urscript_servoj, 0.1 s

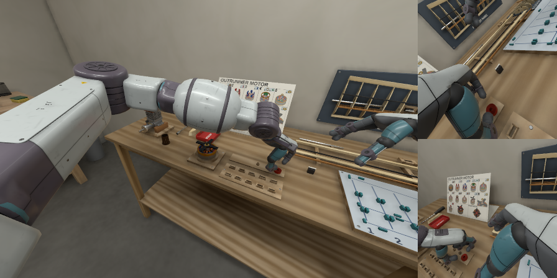R joints -25 123 58 104 129 -31 26, 773 -146 177, -18 65 -74, 97 26 -1, 119, tips 21 -14 152, 30 130 154, 6 130 155. L joints 136 39 -106 110 64 -52 54, 768 13 27, 2 -1 -100, -87 49 -3, 21, tips 24 -29 133, 25 -87 135, 9 -54 92. Torso joints 286. Base. Head 29 32. Camera 255 43 432, 74 40 -54, 48 -88 0
servoj([-0.4289, 2.1419, 1.0188, 1.8181, 2.2490, -0.5330, 0.4502]) # right
rq_move(0) # right
set_thumb([0.021, -0.014, 0.152]) # right
set_index([0.030, 0.130, 0.154]) # right
set_middle([0.006, 0.130, 0.155]) # right
servoj([2.3816, 0.6758, -1.8481, 1.9202, 1.1121, -0.9044, 0.9401]) # left
rq_move(211) # left
set_thumb([0.024, -0.029, 0.133]) # left
set_index([0.025, -0.087, 0.135]) # left
set_middle([0.009, -0.054, 0.092]) # left
set_torso([0.286])
set_base([0.000, 0.000, 0.0000])
set_head([0.4975, 0.5668])

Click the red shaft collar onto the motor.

servoj([2.3777, 0.6766, -1.8487, 1.9203, 1.1074, -0.9028, 0.9414]) # left
set_thumb([0.024, -0.030, 0.134]) # left
set_head([0.4962, 0.5668])
